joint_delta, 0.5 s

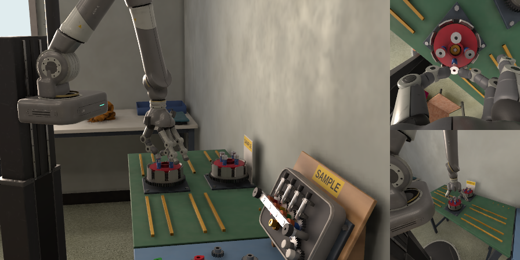R joints -12 30 17 140 -41 17 77, 357 164 133, 0 0 -100, 95 -31 0, 14, tips 0 -21 158, 30 101 174, 0 16 160, -30 105 172. Torso joints 930. Base. Camera 1012 -1365 594, -31 93 -22, 95 32 -1

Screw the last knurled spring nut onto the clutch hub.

R482510484498495486515486t500502498i500500500m500496497r500500500
